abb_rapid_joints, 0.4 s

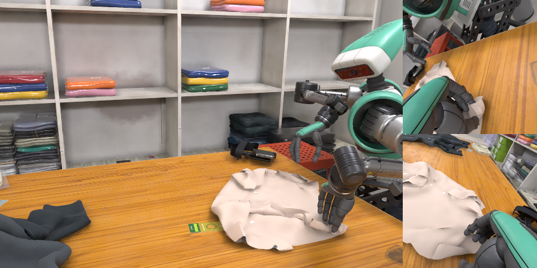R joints 112 -3 -86 119 54 -83 111, 313 228 75, -11 32 -94, 94 34 0, 43, tips 12 17 122, 23 76 129, -1 74 128, -14 76 121, -27 77 109. L joints -56 48 87 96 118 -114 -119, 186 572 33, 14 0 -99, -1 100 0, 16, tips 14 -32 124, 21 -63 126, 4 -63 126, -13 -64 122, -28 -68 110. Torso joints 108. Camera 172 1434 484, 39 -88 -27, -91 -41 1
T_ROB_R: MoveAbsJ [111.8,-2.9,-86.5,119.0,53.5,-83.0,110.9], vmax, fine, tool0;
T_ROB_R: g_MoveTo 42.6;
T_ROB_R: Set_thumb [12.0,17.3,122.3];
T_ROB_R: Set_index [23.5,75.7,129.1];
T_ROB_R: Set_middle [-0.8,74.1,128.2];
T_ROB_R: Set_ring [-13.7,75.7,121.3];
T_ROB_R: Set_little [-27.2,76.9,109.2];
T_ROB_L: MoveAbsJ [-56.4,47.7,87.5,95.7,117.5,-113.5,-118.5], vmax, fine, tool0;
T_ROB_L: g_MoveTo 16.0;
T_ROB_L: Set_thumb [14.3,-32.1,124.0];
T_ROB_L: Set_index [21.4,-63.1,126.3];
T_ROB_L: Set_middle [3.6,-63.2,125.7];
T_ROB_L: Set_ring [-12.7,-63.7,122.1];
T_ROB_L: Set_little [-28.3,-68.5,109.8];
Set_torso [108.1];

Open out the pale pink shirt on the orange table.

T_ROB_R: MoveAbsJ [111.7,-2.9,-86.5,118.9,53.6,-83.0,110.8], vmax, fine, tool0;
T_ROB_R: g_MoveTo 41.8;
T_ROB_R: Set_thumb [13.7,18.4,123.5];
T_ROB_R: Set_index [22.2,75.2,126.3];
T_ROB_R: Set_middle [-1.8,74.5,128.1];
T_ROB_R: Set_ring [-13.3,74.6,121.9];
T_ROB_R: Set_little [-27.1,77.1,109.1];
T_ROB_L: MoveAbsJ [-56.4,47.8,87.9,95.7,117.7,-113.9,-118.3], vmax, fine, tool0;
T_ROB_L: g_MoveTo 35.1;
T_ROB_L: Set_thumb [15.4,-20.8,124.6];
T_ROB_L: Set_index [20.9,-72.0,125.2];
T_ROB_L: Set_middle [4.2,-72.0,125.8];
T_ROB_L: Set_ring [-12.5,-72.3,121.9];
T_ROB_L: Set_little [-27.7,-73.7,109.1];
